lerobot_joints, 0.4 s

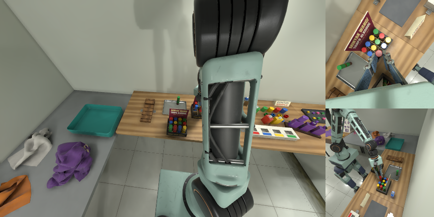R joints -32 25 -38 119 6 26 35, 513 -62 140, 25 -22 -94, -66 -75 0, 21. Torso joints 397. Base. Camera -3 144 680, 65 7 -76, 11 -99 0
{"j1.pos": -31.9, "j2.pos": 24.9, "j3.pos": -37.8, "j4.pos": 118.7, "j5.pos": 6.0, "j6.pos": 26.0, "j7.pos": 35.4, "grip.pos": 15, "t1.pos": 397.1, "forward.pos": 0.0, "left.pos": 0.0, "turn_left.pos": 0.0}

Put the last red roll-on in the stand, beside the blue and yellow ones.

{"j1.pos": -31.9, "j2.pos": 26.3, "j3.pos": -37.6, "j4.pos": 118.6, "j5.pos": 6.1, "j6.pos": 24.8, "j7.pos": 35.7, "grip.pos": 11, "t1.pos": 397.2, "forward.pos": 0.0, "left.pos": 0.0, "turn_left.pos": 0.0}
